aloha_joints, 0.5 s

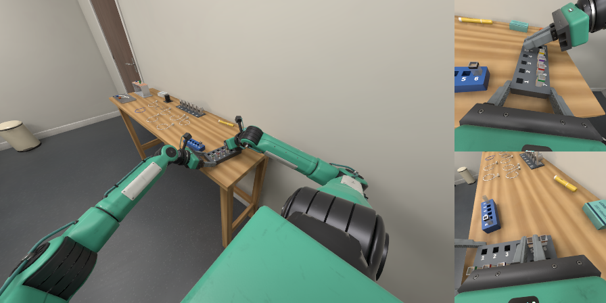R joints -15 61 20 122 -141 62 34, 547 -535 47, 78 -16 -61, -20 -98 1, 12. L joints 69 -19 -78 51 104 -46 129, 551 -405 20, -16 -84 -52, -98 19 0, 80. Torso joints 521. Camera 112 -66 504, 53 -57 -62, -73 -68 0
[1.203, -0.325, -1.353, 0.884, 1.817, -0.807, 2.251, 0.72, -0.257, 1.070, 0.347, 2.131, -2.460, 1.076, 0.599, 0.11, 0.521]

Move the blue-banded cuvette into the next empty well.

[1.201, -0.325, -1.353, 0.881, 1.817, -0.807, 2.250, 0.63, -0.244, 1.087, 0.362, 2.137, -2.434, 1.100, 0.600, 0.00, 0.521]
